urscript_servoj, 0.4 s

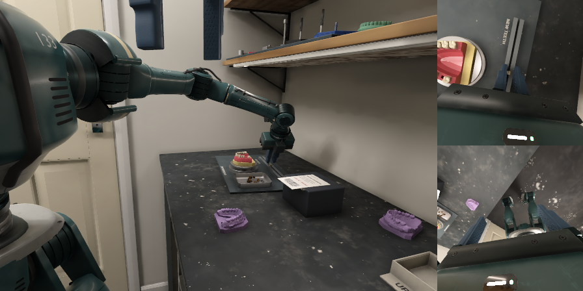R joints 128 7 -89 86 -52 97 -98, 350 45 374, 0 0 -100, 0 -100 0, 110. L joints 78 83 -99 62 69 -77 107, 314 744 47, -24 42 -87, 87 50 0, 14. Torso joints 384. Base. Camera 482 -192 340, -37 90 -25, 92 38 1
servoj([2.2390, 0.1182, -1.5543, 1.5027, -0.9125, 1.6978, -1.7077]) # right
rq_move(0) # right
servoj([1.3588, 1.4420, -1.7228, 1.0887, 1.2045, -1.3526, 1.8620]) # left
rq_move(223) # left
set_torso([0.384])
set_base([0.000, 0.000, 0.0000])

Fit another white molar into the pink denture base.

servoj([1.3389, 1.4313, -1.7288, 1.0759, 1.2141, -1.3303, 1.8684]) # left
